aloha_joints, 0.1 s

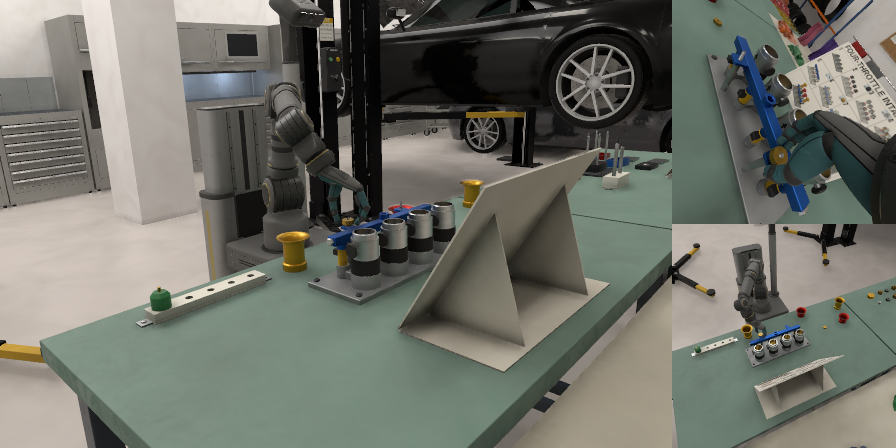R joints 20 7 -16 97 38 66 -81, 448 -149 123, -2 -2 -100, 85 53 -3, 32, tips 13 17 105, 17 61 106, 4 61 106. Torso joints 430. Base. Camera 1188 -921 419, -68 68 -28, 71 70 -4
[0.341, 0.128, -0.283, 1.692, 0.667, 1.148, -1.406, 0.39, 0.013, 0.017, 0.105, 0.017, 0.061, 0.106, 0.004, 0.061, 0.106, 0.430, 0.000, 0.000, 0.000]

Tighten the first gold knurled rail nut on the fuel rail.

[0.475, 0.432, -0.176, 1.292, 0.673, 1.665, -1.945, 0.40, 0.013, 0.018, 0.105, 0.017, 0.061, 0.106, 0.004, 0.061, 0.106, 0.429, 0.000, 0.000, 0.000]
